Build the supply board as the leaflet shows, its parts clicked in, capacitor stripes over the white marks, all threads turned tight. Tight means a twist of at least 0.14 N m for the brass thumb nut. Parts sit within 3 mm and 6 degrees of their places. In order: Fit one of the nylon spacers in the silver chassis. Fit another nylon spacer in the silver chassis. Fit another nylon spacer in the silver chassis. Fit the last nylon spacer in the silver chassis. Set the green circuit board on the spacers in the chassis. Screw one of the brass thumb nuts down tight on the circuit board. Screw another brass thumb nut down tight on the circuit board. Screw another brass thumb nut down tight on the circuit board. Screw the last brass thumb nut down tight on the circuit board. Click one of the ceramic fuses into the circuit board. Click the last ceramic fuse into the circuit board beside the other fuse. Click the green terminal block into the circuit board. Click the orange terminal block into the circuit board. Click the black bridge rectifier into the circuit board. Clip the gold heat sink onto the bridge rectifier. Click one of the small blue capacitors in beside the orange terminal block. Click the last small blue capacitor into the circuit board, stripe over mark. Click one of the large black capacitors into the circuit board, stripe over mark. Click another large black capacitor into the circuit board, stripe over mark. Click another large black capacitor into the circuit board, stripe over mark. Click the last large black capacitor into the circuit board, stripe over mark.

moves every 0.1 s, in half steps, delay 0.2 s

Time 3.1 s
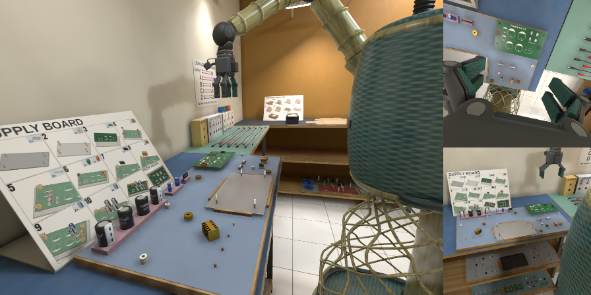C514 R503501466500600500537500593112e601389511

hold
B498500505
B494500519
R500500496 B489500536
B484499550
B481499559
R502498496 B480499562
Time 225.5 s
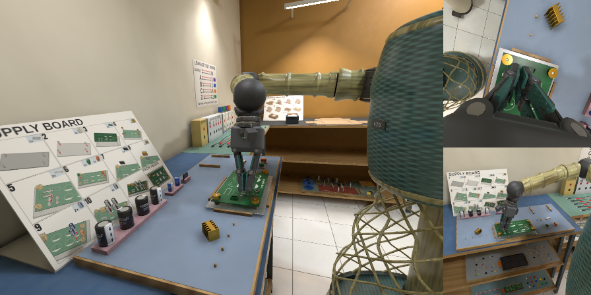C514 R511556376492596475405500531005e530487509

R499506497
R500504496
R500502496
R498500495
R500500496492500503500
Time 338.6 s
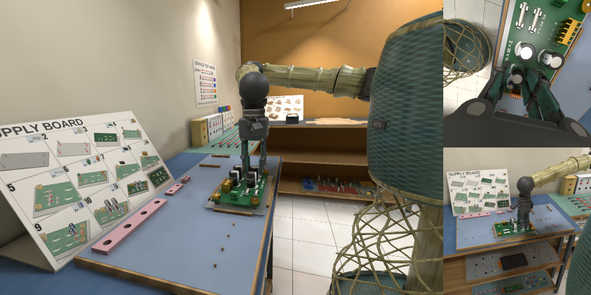C514 R520552402499600500405499531033e537474520

R501456498500500500540e506478501
R501426498500500500540e510466502
R499406497500500500540e513454502
R498400495500500500533e512450497
R500412491e510456494
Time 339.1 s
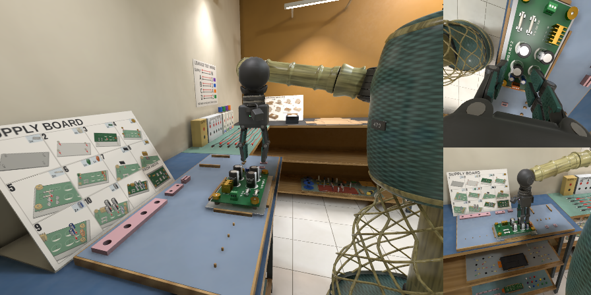C514 R520537402499600499405499531071e539466521

R499442488e503470488
R497472488
hold
R498504499
hold
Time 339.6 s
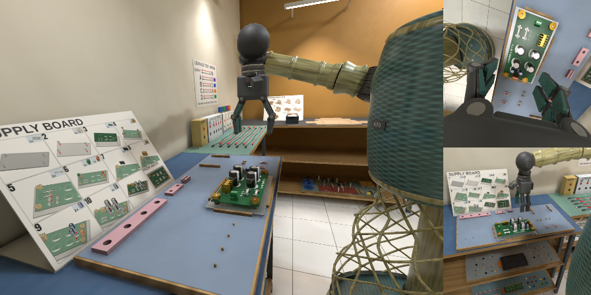C514 R520523400499600500405499531080e540459518

hold
R501500498
hold
hold
hold
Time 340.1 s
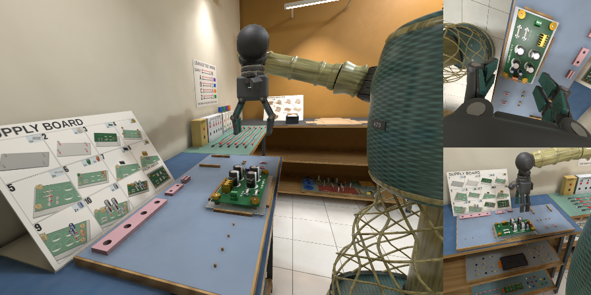C514 R520524400499600500405499531080e540460518

hold
hold
hold
hold
hold
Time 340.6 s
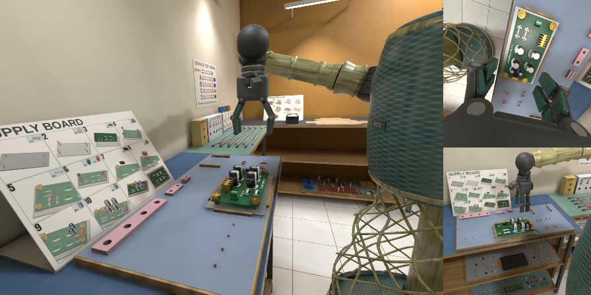C514 R520524400499600500405499531080e540460518

done
